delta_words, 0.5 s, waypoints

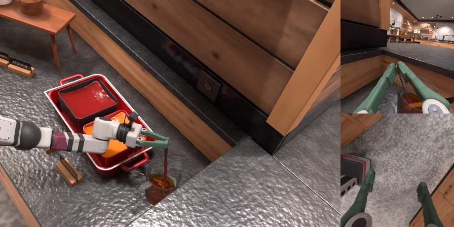R -125 911 -321, 0 100 0, -5 0 -100, 100. L 123 867 669, 98 -3 -21, -21 -34 -92, 2. Camera 1082, 12 73 67, 99 -16 0

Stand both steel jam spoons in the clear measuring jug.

R right 0 L right 0 tipaway 0 open 40
